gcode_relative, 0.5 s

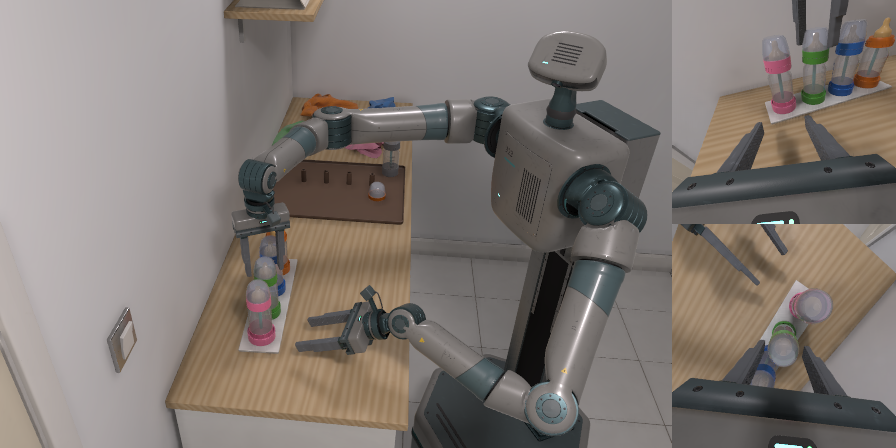R 749 -130 158, 0 0 -100, 100 -2 0, 70. L 691 29 56, 71 -56 -43, -61 -79 0, 76. Base. Camera 1010 1047 1111, -29 -77 -57, -94 35 1

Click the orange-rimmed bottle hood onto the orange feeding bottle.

T1 G91 G1 X-1.2 Y-0.1 Z1.0
T2 G91 G1 X-0.9 Y-0.1 Z0.7
